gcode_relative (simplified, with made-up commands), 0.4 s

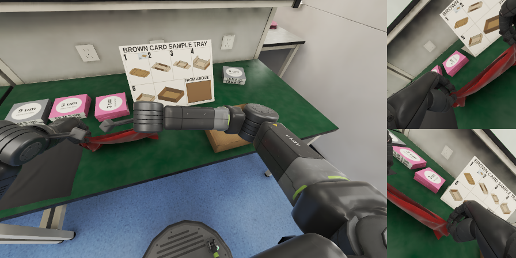R 532 18 102, 14 1 -99, 99 3 14, 0, tips 17 47 121, 21 60 125, 5 57 124, -12 55 122, -27 57 109. L 524 236 102, 13 -1 -99, -99 8 -13, 0, tips 18 -46 122, 24 -58 126, 4 -53 124, -13 -50 122, -28 -52 110. Base. Head -17 43. Camera 148 -23 536, 58 -22 -78, -29 -95 5

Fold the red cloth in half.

T1 G91 G1 X-19.6 Y0.7 Z-14.1 A0.3 B-3.5 C-0.4 S0.0
T2 G91 G1 X-18.8 Y0.9 Z-14.6 A-0.2 B-3.3 C0.0 S0.0
